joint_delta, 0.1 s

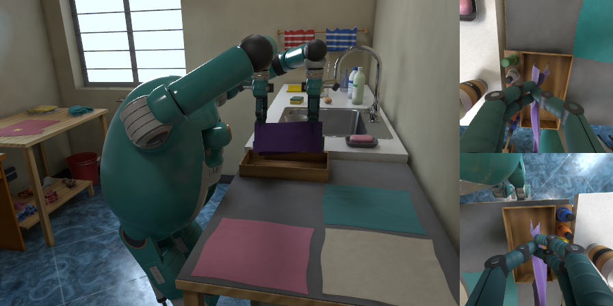R joints 140 5 -77 82 120 -83 11, 237 225 182, -1 0 -100, -7 100 0, 0, tips 0 -7 143, 12 5 145, -12 0 146. L joints 98 78 -56 114 -73 102 -24, 419 242 186, 0 1 -100, 7 -100 -1, 0, tips 0 1 143, 12 -9 145, -12 -10 145. Torso joints 452. Base. Camera 516 -1000 524, -29 89 -35, 95 30 -4

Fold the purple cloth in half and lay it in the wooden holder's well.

R501488501483501498502501t500513493i500491496m500488493 L496505501500499499488500t500488493i500511495m500511495 B500500500
